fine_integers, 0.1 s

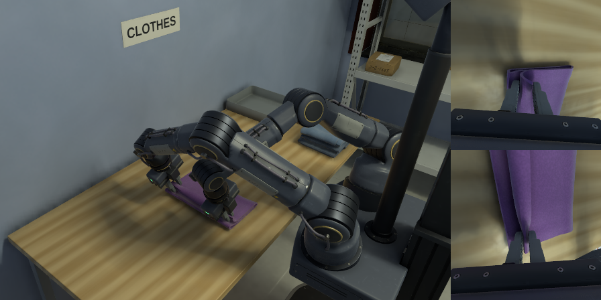R 361 204 34, -2 -41 -91, -4 -91 41, 10. L 580 196 34, -2 -41 -91, -4 -91 41, 22. Base. Camera -135 934 842, 48 -68 -55, -80 -59 3
36090,20416,3360,27181,-585,-113,956,58029,19607,3405,27191,-534,-151,2159,0,0,0

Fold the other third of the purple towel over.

36122,20669,3334,28334,-619,-49,3056,58063,19852,3358,28345,-564,-85,3059,-7,11,3
